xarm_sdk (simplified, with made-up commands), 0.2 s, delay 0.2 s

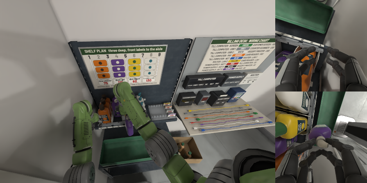R 490 36 1133, -2 2 -100, -97 -25 1, 20, tips 18 -18 146, 18 18 146, -18 5 147, -18 -4 146. L 520 268 1040, 17 3 -99, -29 96 -2, 29, tips 19 23 147, 18 -23 147, -18 -23 147, -18 23 147. Base. Camera 119 -8 1692, 75 -8 -65, -11 -99 0
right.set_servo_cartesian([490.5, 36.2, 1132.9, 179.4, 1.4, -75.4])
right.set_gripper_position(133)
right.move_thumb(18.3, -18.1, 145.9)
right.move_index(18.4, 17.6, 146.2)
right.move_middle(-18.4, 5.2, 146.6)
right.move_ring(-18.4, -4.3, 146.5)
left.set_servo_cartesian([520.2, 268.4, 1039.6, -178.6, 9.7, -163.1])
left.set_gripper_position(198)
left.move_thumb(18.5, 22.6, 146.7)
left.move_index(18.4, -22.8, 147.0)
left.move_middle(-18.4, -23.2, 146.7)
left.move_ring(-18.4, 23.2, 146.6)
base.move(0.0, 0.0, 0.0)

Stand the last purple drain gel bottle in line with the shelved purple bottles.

right.set_servo_cartesian([506.2, 75.2, 1188.3, 180.1, 1.7, -45.7])
right.set_gripper_position(35)
right.move_thumb(18.3, 4.3, 135.3)
right.move_index(18.4, -14.4, 129.3)
right.move_middle(-18.4, -27.7, 124.6)
right.move_ring(-18.4, 28.3, 123.7)
left.set_servo_cartesian([520.1, 268.4, 1039.7, -178.5, 9.8, -163.1])
left.set_gripper_position(197)
left.move_thumb(18.5, 22.5, 146.2)
left.move_index(18.4, -22.7, 147.0)
left.move_middle(-18.4, -23.5, 146.6)
left.move_ring(-18.4, 23.1, 146.6)
base.move(0.0, 0.2, 0.0)
